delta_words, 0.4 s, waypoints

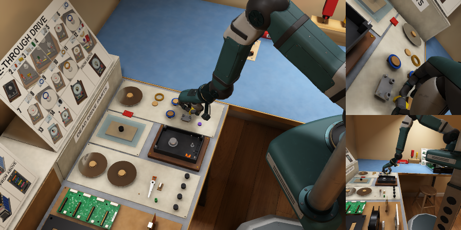R 61 1136 911, 7 99 11, -85 0 53, 0, tips 18 34 107, 19 53 108, 6 43 74. Base. Camera 1145, 0 79 62, 100 0 0

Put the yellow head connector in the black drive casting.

R up 6 tipaway 0 open 1t501503497i501497497m500500498 B500500500
